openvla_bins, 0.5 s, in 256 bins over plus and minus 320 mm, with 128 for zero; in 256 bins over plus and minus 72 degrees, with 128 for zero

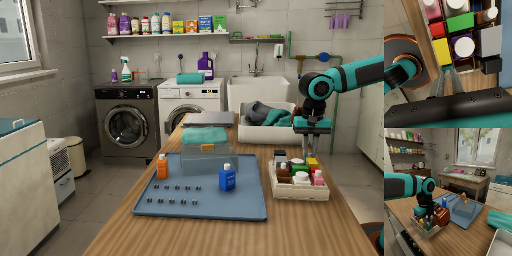R 395 83 1020, 2 96 29, -99 -2 16, 17. Base. Camera 1293, -3 -96 -29

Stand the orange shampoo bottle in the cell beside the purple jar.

128 126 127 128 128 128 62 128 128 128
